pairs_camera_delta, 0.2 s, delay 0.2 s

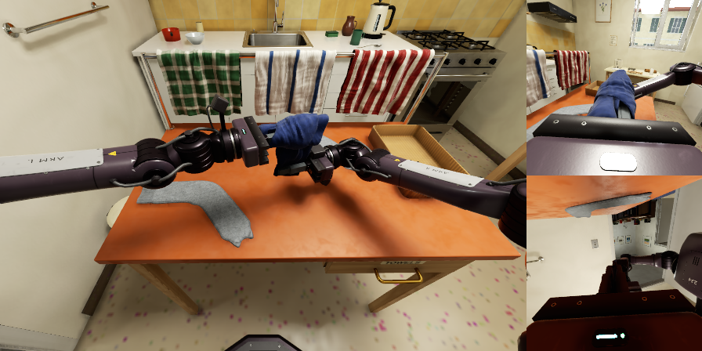R 49 -17 541, -95 23 -21, 31 69 -66, 4. L 63 -95 446, 95 -24 21, 32 68 -66, 5. Base. Head 0 46. Camera 1355, 0 -69 -72

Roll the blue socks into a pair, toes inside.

R: position x=-5 y=-14 z=+10 rotation rx=+6.8 ry=-1.4 rz=+1.9 grip=-4 | L: position x=+3 y=+5 z=-5 rotation rx=-9.0 ry=+2.3 rz=-1.3 grip=-5 | base forward=+0 left=+0 turn_left=+0.0
